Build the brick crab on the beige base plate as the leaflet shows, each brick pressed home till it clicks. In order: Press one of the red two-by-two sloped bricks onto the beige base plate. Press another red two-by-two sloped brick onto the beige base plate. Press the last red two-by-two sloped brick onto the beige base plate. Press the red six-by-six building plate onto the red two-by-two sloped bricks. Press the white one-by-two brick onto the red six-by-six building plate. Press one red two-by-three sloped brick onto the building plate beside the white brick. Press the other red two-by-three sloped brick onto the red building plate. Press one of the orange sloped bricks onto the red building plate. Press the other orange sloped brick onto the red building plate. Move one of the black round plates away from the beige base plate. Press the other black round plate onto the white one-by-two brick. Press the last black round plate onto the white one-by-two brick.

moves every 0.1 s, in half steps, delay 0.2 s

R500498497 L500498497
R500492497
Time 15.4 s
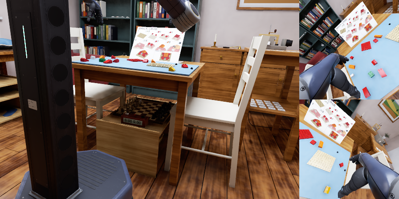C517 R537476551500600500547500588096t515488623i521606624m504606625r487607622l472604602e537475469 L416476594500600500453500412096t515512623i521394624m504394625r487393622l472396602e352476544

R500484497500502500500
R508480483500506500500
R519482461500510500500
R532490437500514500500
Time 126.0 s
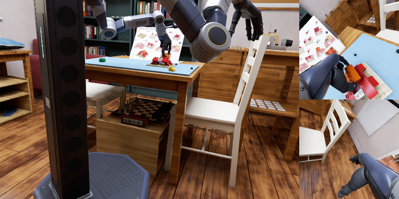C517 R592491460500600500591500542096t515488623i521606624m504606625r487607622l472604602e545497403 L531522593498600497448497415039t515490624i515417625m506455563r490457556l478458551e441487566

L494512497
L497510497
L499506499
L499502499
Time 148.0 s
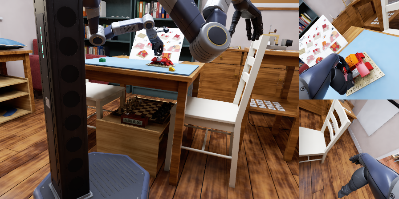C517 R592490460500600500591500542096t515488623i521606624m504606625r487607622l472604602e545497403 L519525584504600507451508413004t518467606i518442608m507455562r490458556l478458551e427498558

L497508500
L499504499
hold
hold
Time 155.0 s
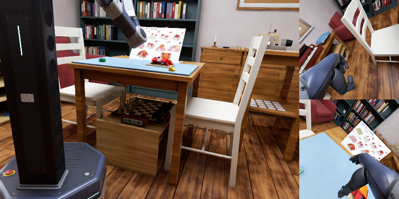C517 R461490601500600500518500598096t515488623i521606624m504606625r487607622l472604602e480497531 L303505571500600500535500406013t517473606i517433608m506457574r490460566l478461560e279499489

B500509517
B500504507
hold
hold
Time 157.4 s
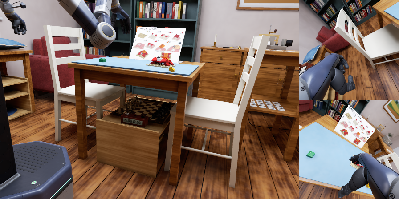C517 R458491557500600500555500584096t515488623i521606624m504606625r487607622l472604602e448497484 L300505592500600500495500400013t517473606i517433608m506457574r490460566l478461560e248499527

B496551417
B496550417
B497549418
B497548420
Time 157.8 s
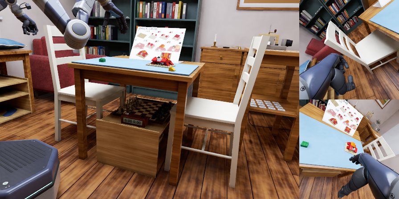C517 R454490531500600500574500567096t515488623i521606624m504606625r487607622l472604602e426497463 L310505605500600500470500405013t517473606i517433608m506457574r490460566l478461560e243499555

B496547422
B496545425
B496543429
B496540433
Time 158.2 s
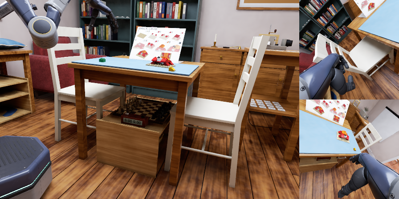C517 R444491508500600500588500547096t515488623i521606624m504606625r487607622l472604602e400497449 L322505615500600500448500415013t517473606i517433608m506457574r490460566l478461560e245499582

B496537438
B497534444
B497531450
B497527456
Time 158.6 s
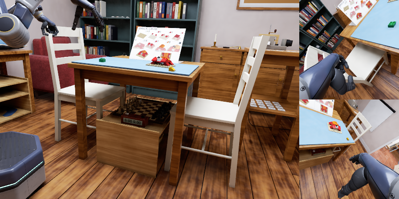C517 R431490491500600500596500528096t515488623i521606624m504606625r487607622l472604602e376497441 L334505620500600500431500427013t517473606i517433608m506457574r490460566l478461560e252499604

B497522463
B497518470
B498514477
B499509484
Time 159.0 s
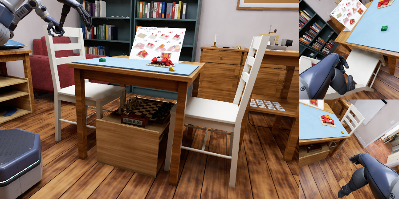C517 R420490481500600500599500513096t515488623i521606624m504606625r487607622l472604602e357497440 L343505623500600500421500438013t517473606i517433608m506457574r490460566l478461560e260499620

B499504492
hold
hold
hold
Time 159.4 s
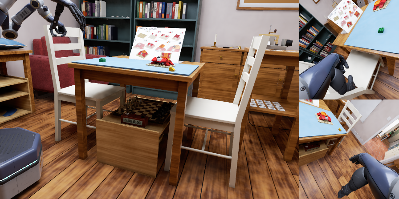C517 R417490478500600500600500509096t515488623i521606624m504606625r487607622l472604602e354497439 L346505623500600500419500441013t517473606i517433608m506457574r490460566l478461560e262499622

hold
hold
Lt500501502i499499503
Lt501508510i498491511
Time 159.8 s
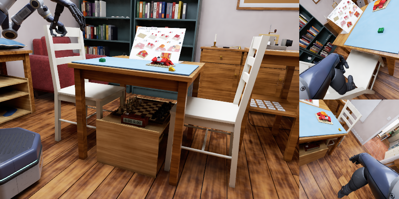C517 R417491477500600500600500509096t515488623i521606624m504606625r487607622l472604602e354497439 L346505622500600500419500441013t517473606i517433608m506457574r490460566l478461560e262499622

Lt502521518i497476517
Lt501532515i499467512
Lt498531507i500473504
Lt497519500i501485498
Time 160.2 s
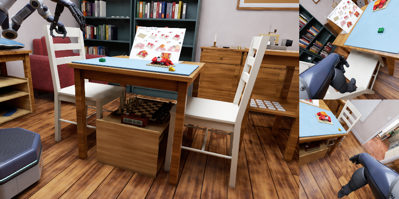C517 R417490477500600500600500509096t515488623i521606624m504606625r487607622l472604602e354497439 L346505622500600500419500441045t519492623i514409625m506457574r490460566l478461560e262499622

Lt497509499
Li500499500
hold
Lt500497501i500501500
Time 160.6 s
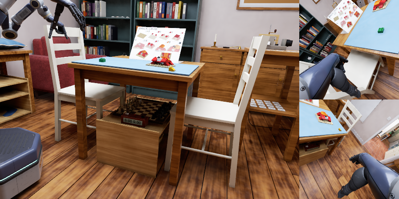C517 R417490477500600500600500509096t515488623i521606624m504606625r487607622l472604602e354497439 L346505622500600500419500441070t516512623i515397625m506457574r490460566l478461560e262499622

L499506499t500489501i500511501
L498516496501502501500t500486501i500516501
L500530494506506503500t500488500i500514500
L501546493509510505500t500489500i500513500
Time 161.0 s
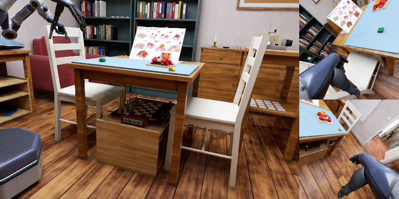C517 R417490477500600500600500509096t515488623i521606624m504606625r487607622l472604602e354497439 L346506622500600500419500442061t516505625i515403625m506457574r490460566l478461560e262499622

L501562490512512508500t500487500i500513500
L501572487515516508500t500487500i500513500e472506477
L502578486515516508500t500489500i500512500e471500484
L502578486515516508500t500490500i500504500e474490498
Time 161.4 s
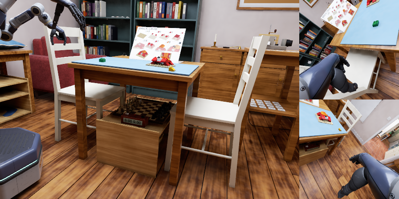C517 R417490477500600500600500509096t515488623i521606624m504606625r487607622l472604602e354497439 L346517621495600507414500448037t516490625i515420625m506457574r490460566l478461560e258502617

L504578487516516506500t500491500i500504500e484474523
L504578490516516506500t500501500i500503500e495462544
L505580491516516506500t500494498i501512498m500500498r500500498l501500498e506472538
L505580494516516506500t500498500i500501500m500500501r500499500l501500500
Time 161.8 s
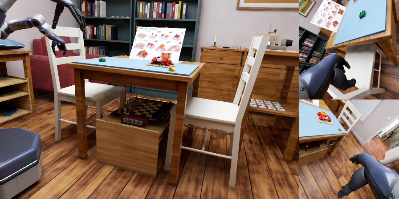C517 R417491477500600500600500509096t515488623i521606624m504606625r487607622l472604602e354497439 L347535619491598520409500459021t515478625i515428625m506457574r490460566l478461560e253499617

L508578494514516505500t501488498i501508498m500500499r500500499l500500499
L508576494516518503500t499500501i499496501m500500501r500500501l500500501
L508578494516518503500t500496499i500505499l500500499
L508578494516516503500t499504501i499496501l500500501
